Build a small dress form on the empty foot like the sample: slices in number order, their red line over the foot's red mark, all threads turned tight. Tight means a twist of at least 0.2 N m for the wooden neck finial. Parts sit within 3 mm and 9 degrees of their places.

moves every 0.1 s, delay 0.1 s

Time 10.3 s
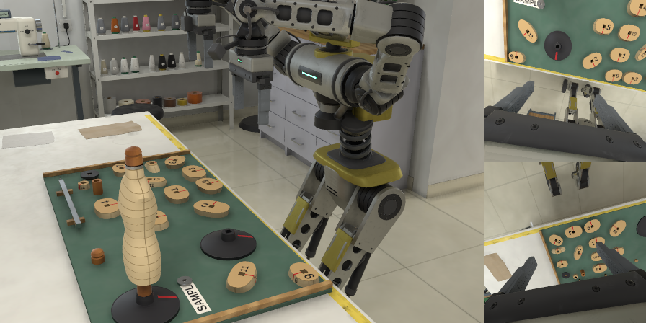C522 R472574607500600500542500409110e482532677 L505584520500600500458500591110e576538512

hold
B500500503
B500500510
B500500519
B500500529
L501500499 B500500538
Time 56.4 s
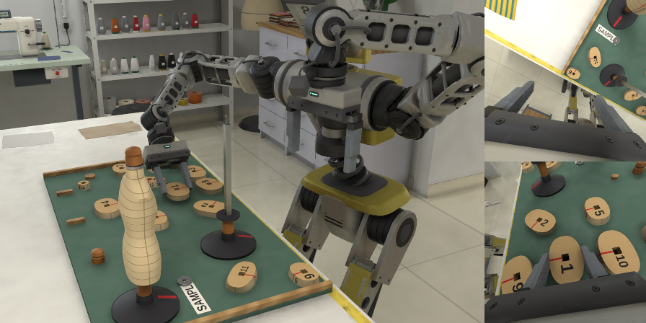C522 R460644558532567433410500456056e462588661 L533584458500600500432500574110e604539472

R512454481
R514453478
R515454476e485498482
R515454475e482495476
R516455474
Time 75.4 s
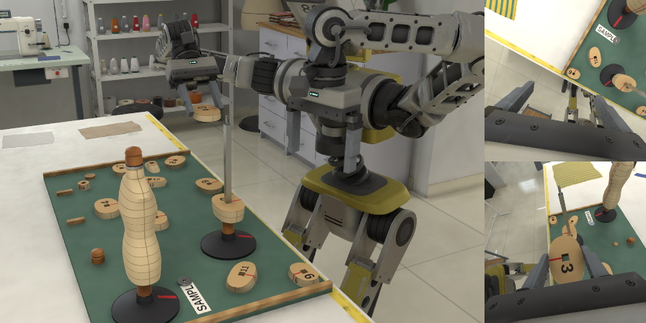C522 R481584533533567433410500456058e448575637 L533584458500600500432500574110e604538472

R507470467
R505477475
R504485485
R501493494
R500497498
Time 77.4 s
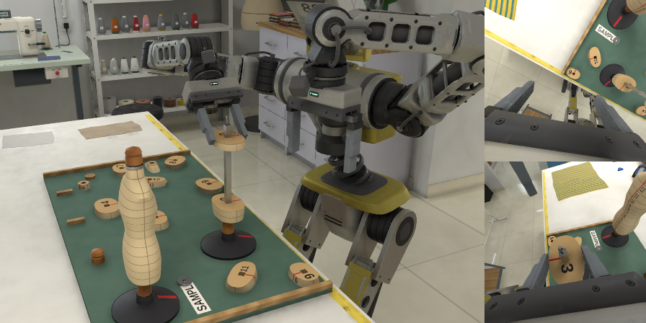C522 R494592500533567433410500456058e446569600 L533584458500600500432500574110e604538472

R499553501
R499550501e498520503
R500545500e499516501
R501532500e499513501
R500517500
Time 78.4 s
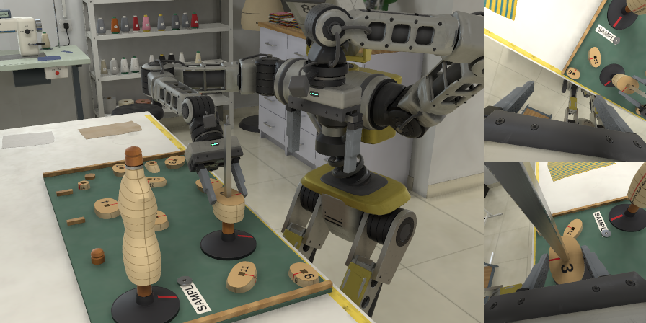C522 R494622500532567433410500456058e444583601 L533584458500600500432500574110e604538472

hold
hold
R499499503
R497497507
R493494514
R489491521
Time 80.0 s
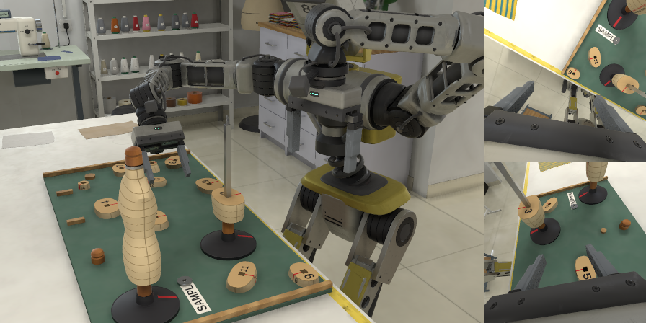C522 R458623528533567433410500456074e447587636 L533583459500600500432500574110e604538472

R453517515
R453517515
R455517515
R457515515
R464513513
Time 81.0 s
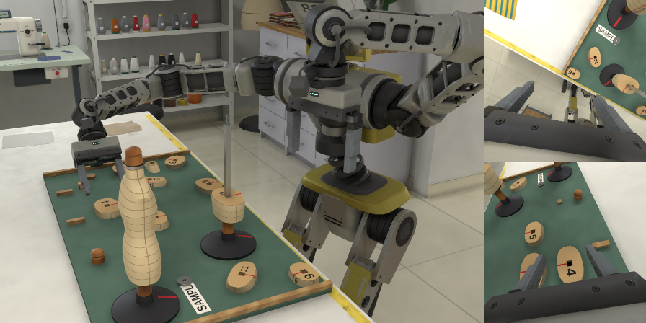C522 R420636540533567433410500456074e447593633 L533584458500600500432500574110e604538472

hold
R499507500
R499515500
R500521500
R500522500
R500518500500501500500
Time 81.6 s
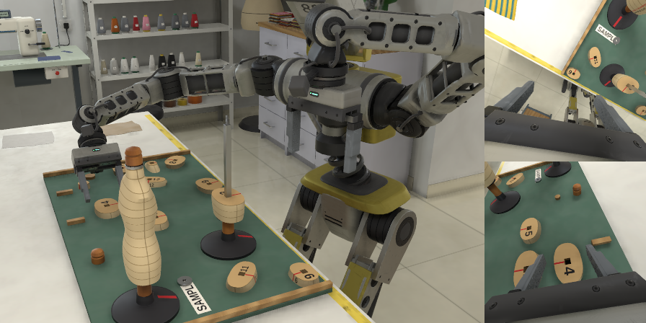C522 R419642540532567433410500456074e447595632 L533584458500600500432500574110e604538472

R500513500
hold
hold
R500500500500500500460
R500500500501500500460
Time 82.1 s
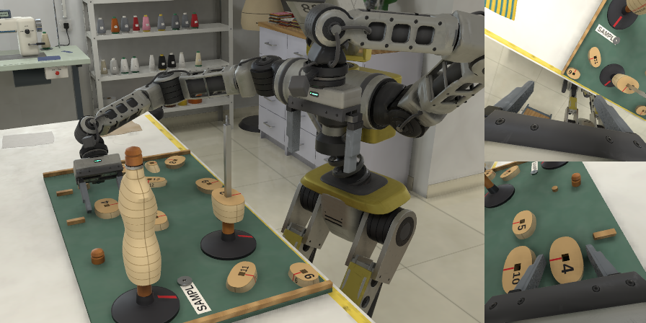C522 R419647540532567433410500457074e447597631 L533584458500600500432500574110e604538472

R500500500501500500460
R500500500500500500490
R500499500500500500490
R503493499500500500490
R507484497
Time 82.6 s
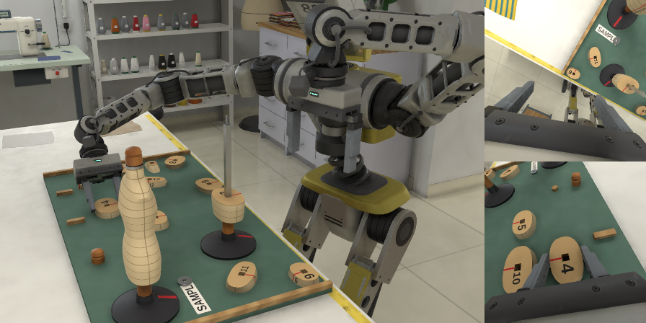C522 R419647540532567433410500457057e447597631 L533584458500600500432500574110e604538472

R514472495e500486508
R522462493e501483511
R528457491e502485511
R531457490e501486507
R533458489e501485506
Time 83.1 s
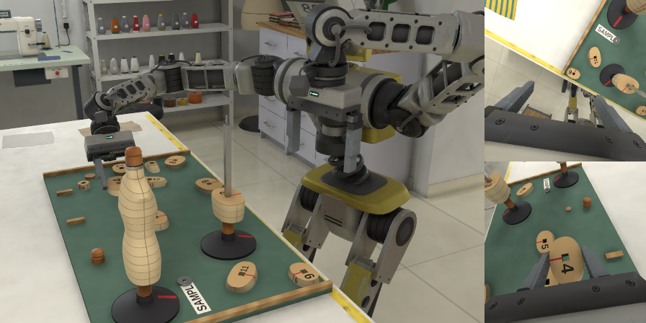C522 R430629536532567433410500457057e447591636 L533584459500600500432500574110e604538472

R535459488
R536460488
R536461488
R537462488
R537462488
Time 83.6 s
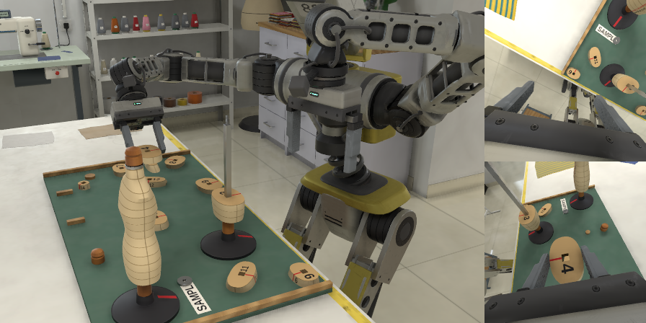C522 R450607530532567433410500457057e447583637 L533584458500600500432500574110e604538472

R537462487
R537462487
R538462487e497480483
R537462488e499475481
R536463488
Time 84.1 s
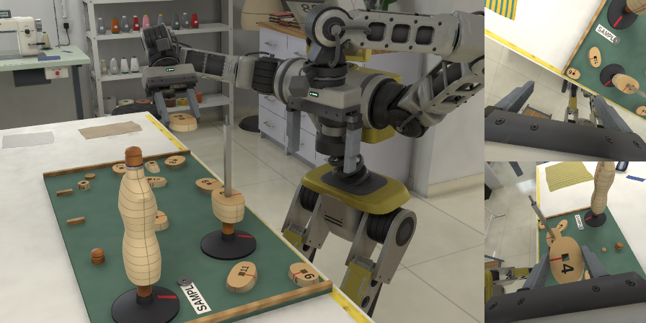C522 R471586524532567433410500457057e446574629 L533584458500600500432500574110e604538472

R532466489
R524474492
R515483495
R507492498499499500500
hold
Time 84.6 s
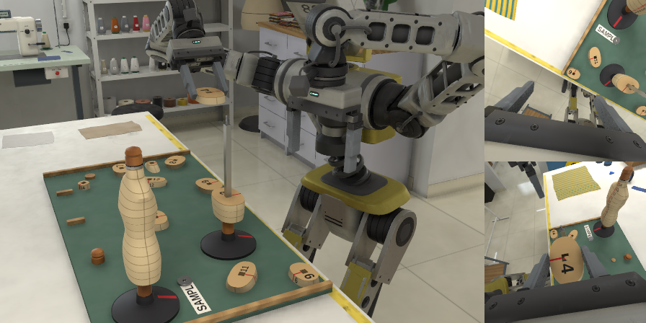C522 R484572520532567433410500457057e446564619 L533584458500600500432500574110e604538472

hold
hold
R504501491
R509501480
R515502469
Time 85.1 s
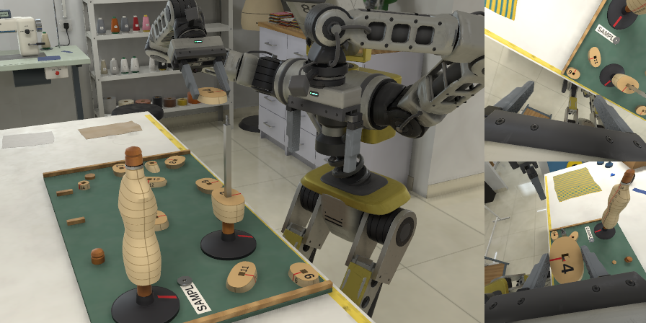C522 R486572517533567433410500456057e446563618 L533583459500600500432500574110e604538472

R517502463
R516503466
R512505474
R507509486
R503515495
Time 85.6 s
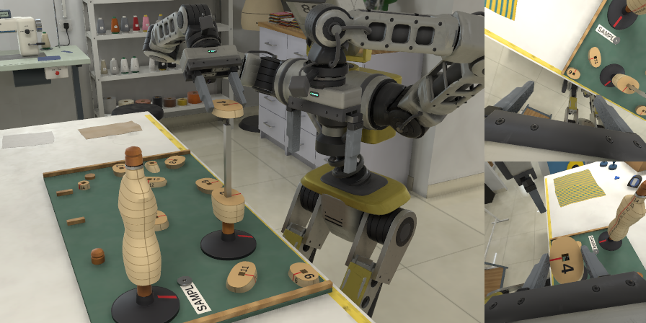C522 R494574501532567433410500456057e448560601 L534584458500600500432500574110e604538472

R501522499e497507502
R499529500e496510504
R499539500e495515504
R500547500e495519503
R500550500e495521503
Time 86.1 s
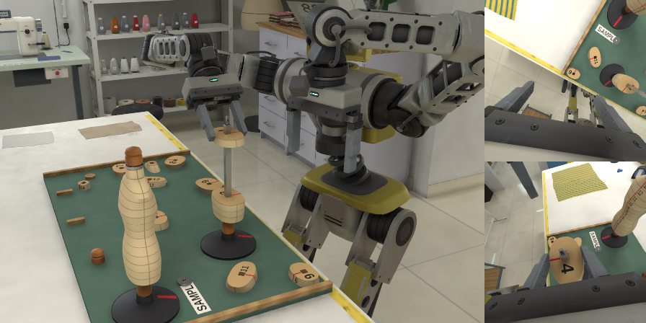C522 R494590500532567433410499456057e446565601 L533584458500600500432500574110e604538472

R500551500e496521501
R500548500
R500543501
R499530501
R500516500
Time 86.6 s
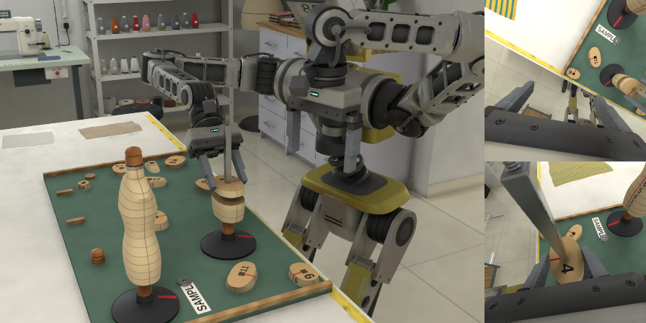C522 R494616500532567433410500456057e444576601 L533584458500600500432500574110e604538472

R500506500
hold
hold
R500500500501500500516
hold
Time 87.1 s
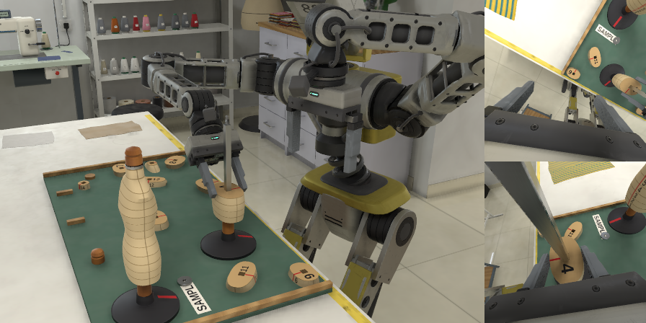C522 R494618500533567433410500456057e444579601 L533584458500600500432500574110e604538472

R500500500500500500500
hold
hold
R499499503
R497497507
R492493515
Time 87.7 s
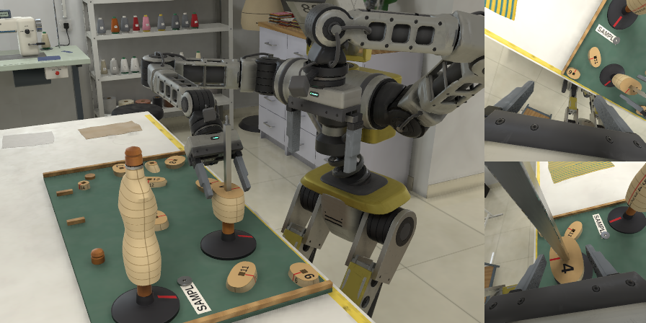C522 R494618501533567433410500456073e444578602 L533584458500600500432500574110e604538472

R487490524
R481492529
R474497531
R467507528e504506538
R461517523
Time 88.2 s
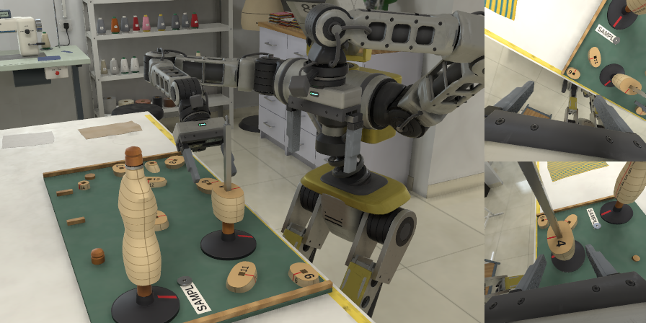C522 R485615513532567433410500456073e443579618 L534584458500600500432500574110e604538472

R457525518
R456530514
R458531511
R460530510
R467524508
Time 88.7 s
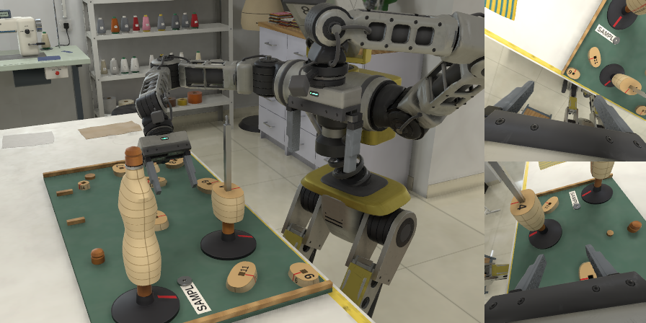C522 R462628522533567433410500456073e445587631 L533583459500600500432500574110e604539472

R477517506
R488509503
R495503501
hold
hold
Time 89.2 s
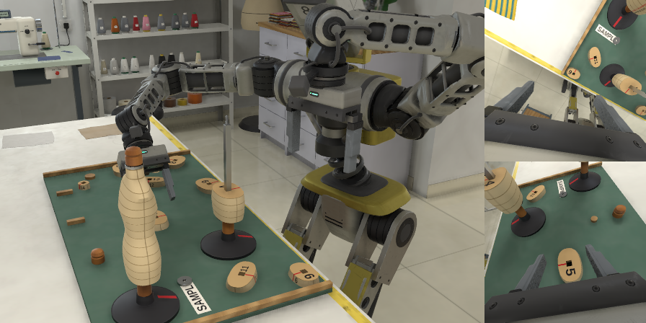C522 R451636525533567433410500456073e446591632 L533584458500600500432500574110e604539472

R500507500
R500515500
R500521500
R501522500
R501518500
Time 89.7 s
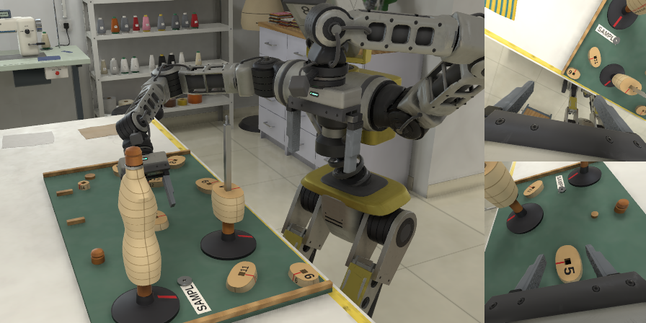C522 R451642525532567433410500456073e446593632 L533584458500600500432500574110e604539472

R500512500
R499506500
hold
hold
R500500500500500500496
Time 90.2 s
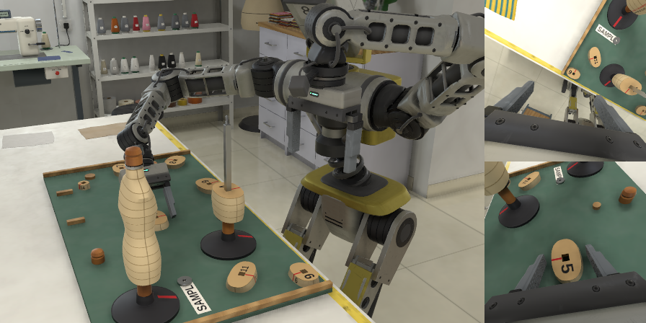C522 R451648525532567433410500456073e446595631 L533584458500600500432500574110e604539472

hold
hold
R500500500500500500496
hold
R500500500500500500496
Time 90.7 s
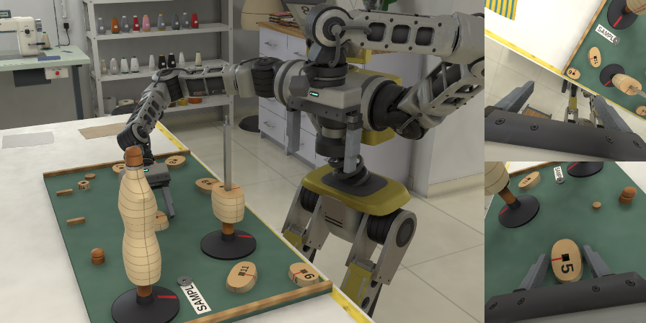C522 R451648525532567433410500456065e446595631 L533584458500600500432500574110e604539472

hold
R500500500500500500496
hold
R500500500500500500496
hold
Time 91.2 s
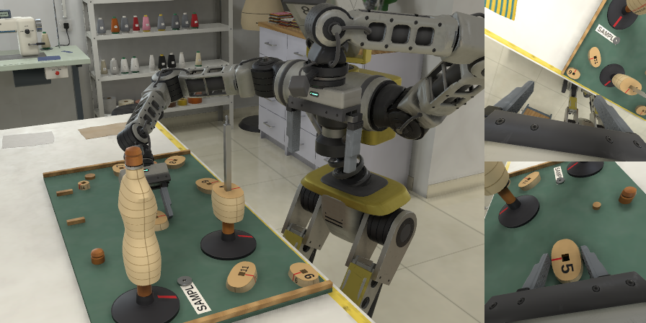C522 R451648525532567433410500456057e446595631 L533584458500600500432500574110e604539472

R500500500500500500496
hold
R500500500500500500496
R500498500
R502492500
R504484499
R508472498
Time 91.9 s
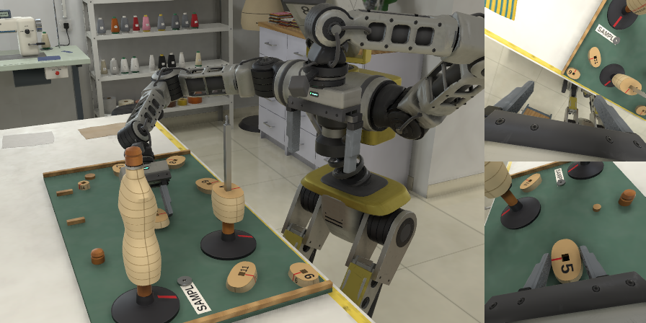C522 R452645525532567433410500456054e446595631 L533584458500600500432500574110e604539472

R512461497
R515455497
R518453497
R520454496e499480499 Le500500500
R521455496
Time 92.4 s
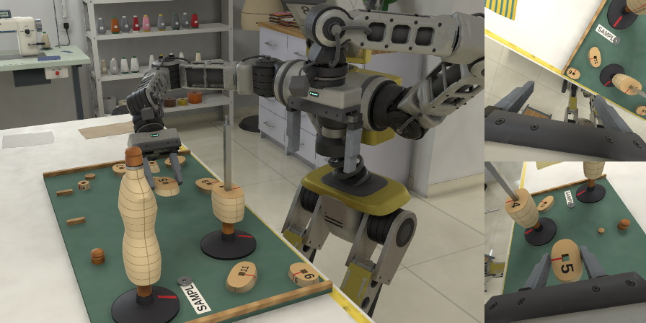C522 R459623524532567433410500456054e446587632 L533584458500600500432500574110e604539472

R522455495
R522455495
R522455495
R523455495
R523455495
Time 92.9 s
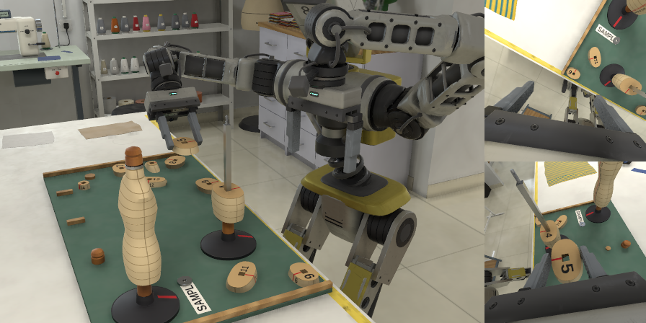C522 R471598521532567433410500456054e445577629 L533584458500600500432500574110e604539472

R523456495e501477487
R521457495e503474487
R520461496
R515471497
R509481498
